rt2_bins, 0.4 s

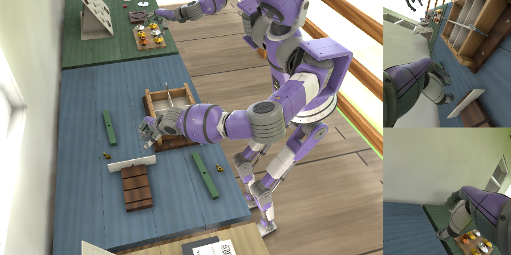R 394 -531 224, 52 -22 -83, 54 -66 52, 67, tips 15 6 124, 23 88 125, 6 88 125, -10 40 66. L 606 40 91, 54 -7 -84, 12 99 0, 26, tips 15 -26 124, 24 -67 126, 6 -67 126, -10 -40 66. Base. Camera 749 875 946, -26 -68 -69, -93 37 0

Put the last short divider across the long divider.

0 128 128 128 128 128 128 76 128 128 128 128 128 128 128 128 128 128 128 128 141 141 110 128 128 128 186 128 128 128 128 128 128 128 128 128 128 128 128 128 128 128
